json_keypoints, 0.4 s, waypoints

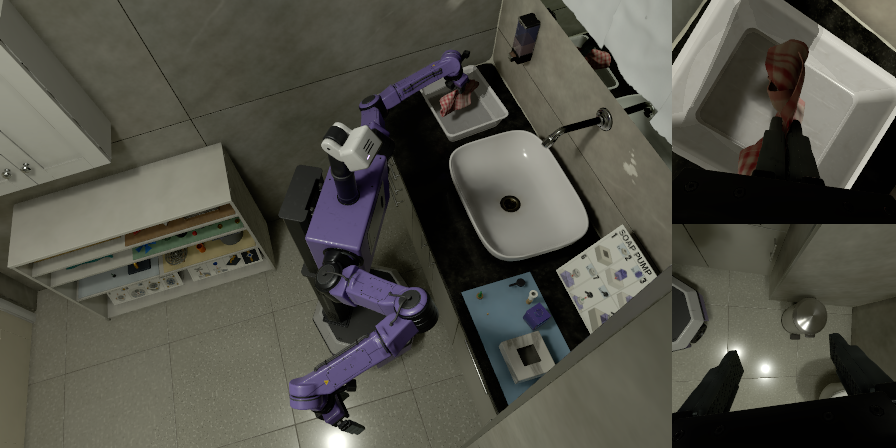R 192 -570 321, 44 1 -90, 65 -70 30, 94. L 278 777 165, 20 29 -94, 83 -55 0, 7. Base. Camera 394 -696 1705, -25 43 -87, 95 27 -14
{"right": {"points": [139.5, -571.2, 429.0, 154.8, -530.1, 303.6, 228.6, -609.8, 338.3]}, "left": {"points": [254.7, 742.1, 277.3, 289.8, 769.6, 165.0, 267.0, 784.7, 164.9]}, "base": [0.0, 0.0, 0.000]}

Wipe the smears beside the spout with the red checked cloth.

{"right": {"points": [139.9, -571.1, 428.9, 155.2, -529.9, 303.6, 229.0, -609.6, 338.2]}, "left": {"points": [255.2, 742.0, 281.2, 289.2, 769.5, 168.7, 267.5, 783.9, 168.6]}}
